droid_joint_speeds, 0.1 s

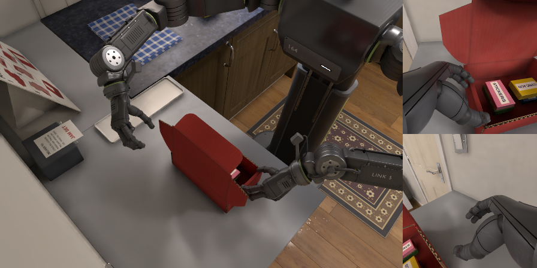R joints 84 39 -80 60 129 -58 -2, 643 -142 169, -30 64 -71, 91 42 0, 50, tips 13 8 104, 20 70 105, 5 71 106, -8 34 55, -18 33 50. L joints 67 62 -83 122 45 -38 96, 498 112 72, 2 -67 -74, -99 -9 5, 57, tips 17 -4 104, 22 -73 105, 5 -74 105, -8 -34 54, -18 -33 49. Torso joints 749. Base. Camera 886 275 841, -42 -39 -82, -70 71 2

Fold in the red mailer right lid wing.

[-0.06, 0.30, -0.06, 0.60, -0.10, 0.24, 0.22, 0.38, 0.000, 0.000, 0.000, 0.000, 0.000, 0.000, 0.000, 0.000, 0.000, 0.000, 0.000, 0.000, 0.000, 0.000, 0.000, 0.00, 0.00, 0.00, -0.01, 0.01, 0.01, -0.01, 0.31, 0.000, 0.000, 0.000, 0.000, 0.000, 0.000, 0.000, 0.000, 0.000, 0.000, 0.000, 0.000, 0.000, 0.000, 0.000, 0.000, 0.000, 0.000, 0.00]
